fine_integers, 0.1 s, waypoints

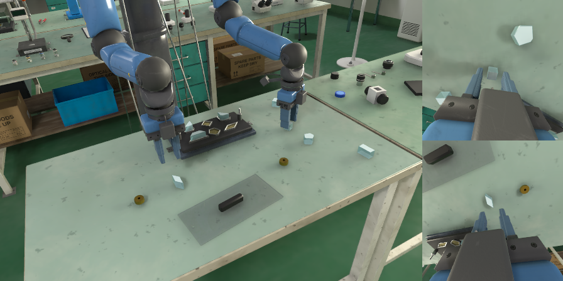R 421 -241 108, 0 0 -100, -24 -97 0, 31. L 441 200 32, 0 0 -100, 25 -97 0, 44. Base. Camera 1024 -517 596, -68 46 -57, 60 79 -7
42063,-24067,10815,31179,-3840,-20,3059,44079,20002,3192,-31148,-3882,-14,4361,0,0,0

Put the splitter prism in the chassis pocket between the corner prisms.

42021,-24040,10824,31131,-3942,47,3059,44022,20026,2280,-31180,-4016,64,361,-6,77,4
